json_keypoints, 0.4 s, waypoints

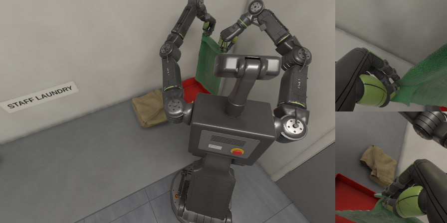R 476 41 477, 13 9 -99, -56 83 1, 0, tips 16 38 125, 22 51 126, 4 51 126, -13 47 122, -27 48 109. L 647 159 480, 14 9 -99, -61 79 -2, 0, tips 19 -45 122, 24 -59 126, 4 -53 124, -13 -49 122, -28 -51 109. Base. Camera -408 115 973, 61 19 -77, 25 -97 -4
{"right": {"points": [461.3, 29.5, 595.3, 482.0, 32.2, 476.7, 470.9, 48.8, 476.8], "thumb": [15.5, 38.3, 124.9], "index": [21.9, 51.4, 126.0], "middle": [3.6, 51.2, 125.7], "ring": [-12.7, 47.3, 121.8], "little": [-27.1, 48.4, 109.4]}, "left": {"points": [629.5, 147.8, 598.8, 640.4, 166.6, 480.3, 652.6, 150.8, 480.6], "thumb": [19.2, -44.5, 121.8], "index": [23.9, -58.9, 126.4], "middle": [4.2, -52.9, 124.4], "ring": [-12.6, -49.0, 122.0], "little": [-28.1, -51.5, 108.8]}, "base": [0.0, 0.0, 0.000]}

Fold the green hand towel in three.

{"right": {"points": [458.7, 33.4, 565.5, 479.5, 35.1, 446.8, 469.6, 52.5, 447.1], "thumb": [19.7, 73.2, 107.4], "index": [18.6, 30.1, 116.2], "middle": [4.5, 41.5, 120.9], "ring": [-12.7, 47.2, 121.8]}, "left": {"points": [634.2, 141.2, 567.7, 646.1, 159.0, 449.2, 657.1, 142.3, 449.5], "thumb": [18.6, -67.8, 109.6], "index": [19.4, -39.4, 117.8], "middle": [4.6, -45.9, 120.6], "ring": [-12.6, -48.9, 122.0], "little": [-28.0, -51.9, 108.8]}, "base": [-0.1, 0.0, 0.000]}
